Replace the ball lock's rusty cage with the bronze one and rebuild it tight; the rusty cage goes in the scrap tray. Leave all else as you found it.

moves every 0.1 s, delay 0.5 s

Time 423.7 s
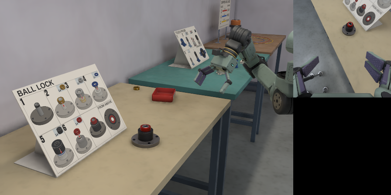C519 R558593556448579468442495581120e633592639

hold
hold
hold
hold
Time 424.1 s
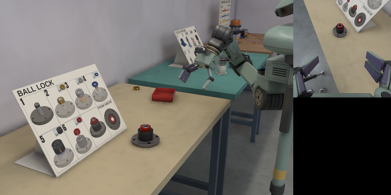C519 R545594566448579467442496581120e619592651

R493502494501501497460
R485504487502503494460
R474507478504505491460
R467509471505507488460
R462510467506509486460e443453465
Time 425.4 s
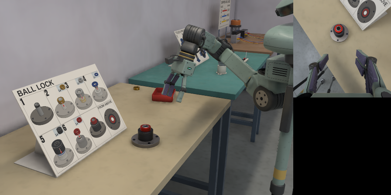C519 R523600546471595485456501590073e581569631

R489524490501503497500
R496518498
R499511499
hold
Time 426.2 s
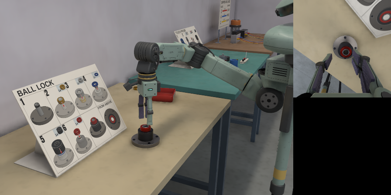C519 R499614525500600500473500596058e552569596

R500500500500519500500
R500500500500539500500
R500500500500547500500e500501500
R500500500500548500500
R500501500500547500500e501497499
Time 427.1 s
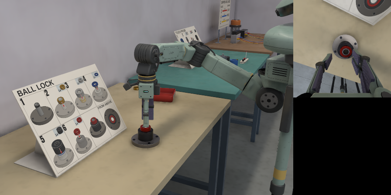C519 R499615525500600500518500598058e553568596

R500500500500548500500
R500501500500547500500e502496499
R500501501500545500500
R498505505500529500500
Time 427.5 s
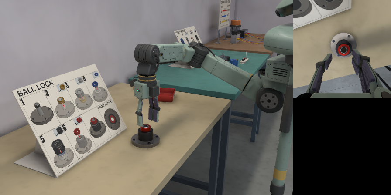C519 R499615525500600500577500564058e553569596

R496510509500510499490
R496514509
R498515505500500500473
R499511502
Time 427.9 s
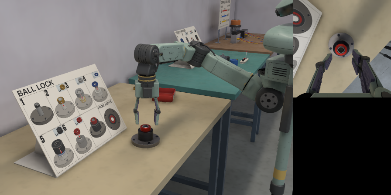C519 R499615525500600500600500499058e553567596

R500504500
hold
hold
R500502500500477500500
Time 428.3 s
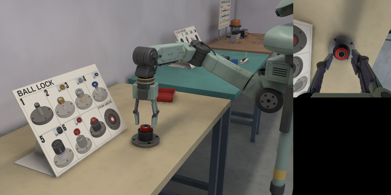C519 R498619528501600500597499474051e554567598

R500502500500454500500
R500501500500444500500
R500501500500444500500
R499501500500443500500
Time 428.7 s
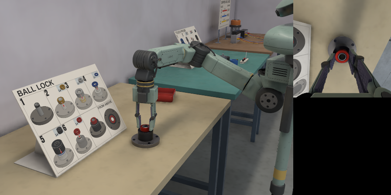C519 R498621528500600500596500474038e554568598

R499501501500443500500e494516501
R499501501500443500500
R499501500500444500500
R499501500500443500500
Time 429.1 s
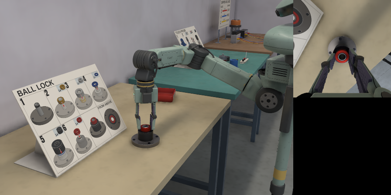C519 R498621528500600500597500525038e552572599

R499501500500444500500
R499501500500443500500e499503500
R499501500500443500500e500499500
R499501500500444500500
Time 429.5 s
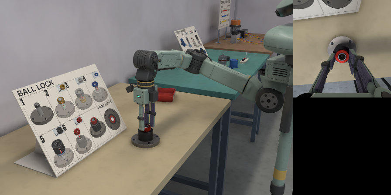C519 R498621528500600500548500588038e550577600

R499501500500443500500
R499501500500444500500e501497500
R499501499500445500500
R499501499500444500500
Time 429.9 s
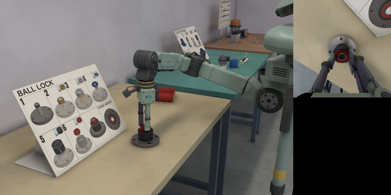C519 R498621528500600500468500595038e549580600

R499501499500444500500e499503500
R499501499500444500500e502494500
R499501499500444500500
R500500499500445500500
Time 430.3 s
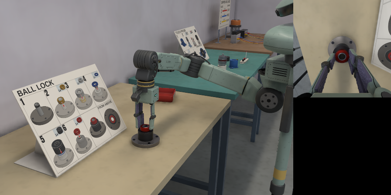C519 R498621528500600500409500541038e549580600

R500500499500443500500e500501500
R500500499500444499500e502495500
R500500500500443499500
R500500500500443500500
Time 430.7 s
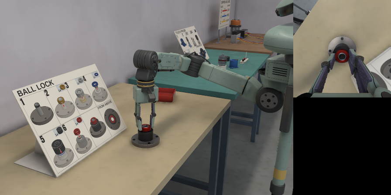C519 R498621528500600500408500461038e549580600

R500500500500445500500e501497500
R500500500500445500500
R500500500500449500515
R500500500500466500508
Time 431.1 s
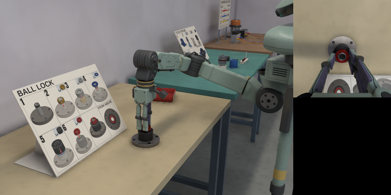C519 R498621528500600500465500406038e549580600

hold
R500500500500498500500
R500500500500504500500
R500500500500523500500
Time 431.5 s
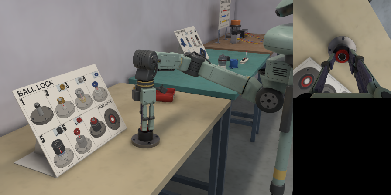C519 R498621528500600500545500411038e549580600

R500500500500543500500
R500500500500555500500e505485500
R500500500500557500500
R500499500500556500500
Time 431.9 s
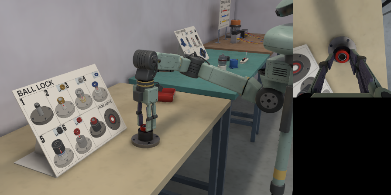C519 R498621528500600500569500428046e549582600

R500500500500556500500
R500500501500556500500
R500500500499556500500
R500500500500556500500
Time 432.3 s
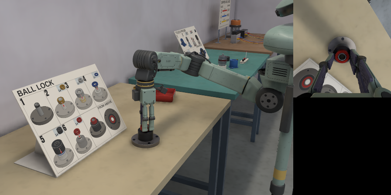C519 R498621528500600500524500403046e550579600

R500500500500555500500e501498500
R500499500500555500500
R500500500500556500500e501498500
R500500500500556500500e499503501
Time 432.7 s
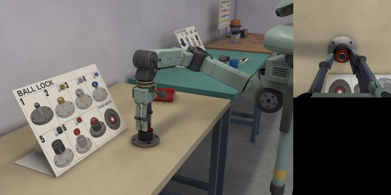C519 R498621528500600500444500417046e552573599

R500500499500555500500
R500500500500556500500e500500500
R500499500500555500500e499502500
R500501500500556500500e500501501
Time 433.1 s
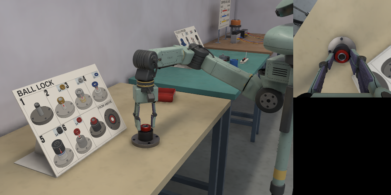C519 R498621528500600500401500484046e553570599

R500500500500556500500e499503501
R500500500500555500500
R500500500500556500500e500501500
R500500501501557500500e499502500
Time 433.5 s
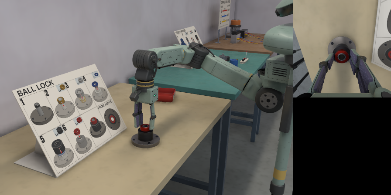C519 R498621528500600500421500562046e553570599

R500500500500556500500
R500500500500556500500e500501501
R500500500500556500500
R500500500500556500500e500499499
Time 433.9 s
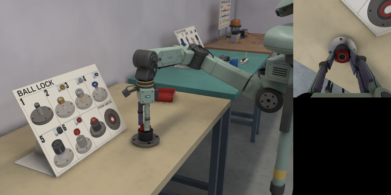C519 R498621528500600500491500600046e553571599

R500500500500556500500e499502500
R500500500500555500500
R500500500500553500484e502493498
R500499500500535500500
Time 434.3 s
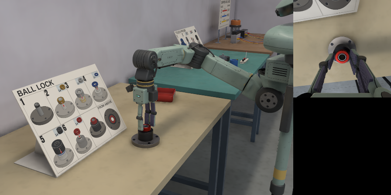C519 R498621528500600500567500574046e553571599

R500500500500515500500
R500501500500504500500
hold
hold
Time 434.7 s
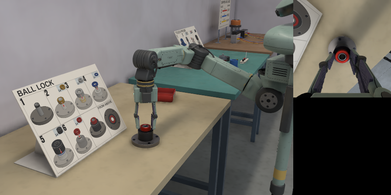C519 R498621528500600500600500501046e553570599

hold
hold
R500501500500477500500
R500501500500454500500
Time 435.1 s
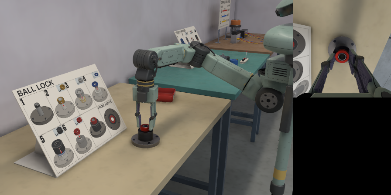C519 R498621528500600500595500469039e554568599

R500501500500445500500
R500501500500443500500
R500501500500444500500
R500501500500442500500
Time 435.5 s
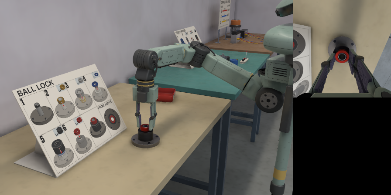C519 R498621528500600500595500469038e554568599

R500501500500442500500
R499501500500442500500e495514500
R499501500500444500500
R499501500500444500500
